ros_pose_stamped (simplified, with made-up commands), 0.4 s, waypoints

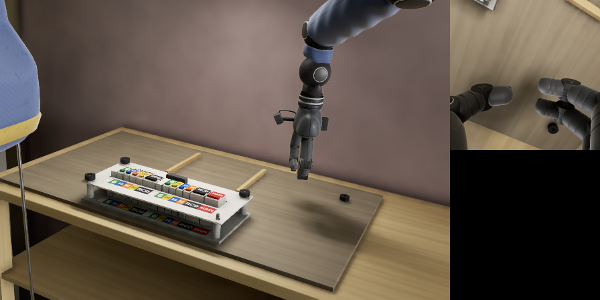R 703 -531 110, -1 1 -100, 95 32 -1, 29, tips 0 -26 159, 15 25 160, -15 25 160. Base. Camera -533 -772 598, 89 32 -33, 37 -93 8
pose: {position: {x: 0.7030, y: -0.5308, z: 0.1103}, orientation: {x: -0.583, y: -0.812, z: 0.001, w: 0.007}}
gripper: {position: 0.0286}
thumb: {thumb_x: 0.0000, thumb_y: -0.0263, thumb_z: 0.1587}
index: {index_x: 0.0152, index_y: 0.0251, index_z: 0.1597}
middle: {middle_x: -0.0152, middle_y: 0.0245, middle_z: 0.1601}
base: {forward: 0.0000, left: 0.0000, turn_left: 0.000}

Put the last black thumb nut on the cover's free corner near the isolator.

pose: {position: {x: 0.7951, y: -0.6145, z: 0.0892}, orientation: {x: -0.583, y: -0.812, z: 0.002, w: 0.001}}
gripper: {position: 0.0288}
thumb: {thumb_x: 0.0000, thumb_y: -0.0262, thumb_z: 0.1587}
index: {index_x: 0.0152, index_y: 0.0253, index_z: 0.1596}
middle: {middle_x: -0.0152, middle_y: 0.0246, middle_z: 0.1600}
